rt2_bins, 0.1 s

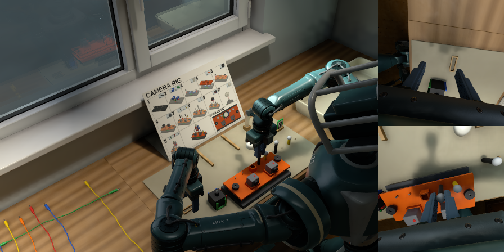R 406 -40 117, 1 0 -100, 0 -100 0, 16. L 392 299 116, 1 0 -100, 100 -9 1, 60. Base. Camera -318 773 1188, 62 -43 -65, -61 -79 -5

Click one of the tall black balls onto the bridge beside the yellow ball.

0 128 128 126 128 128 128 240 128 128 128 128 128 128 116 128 128 128
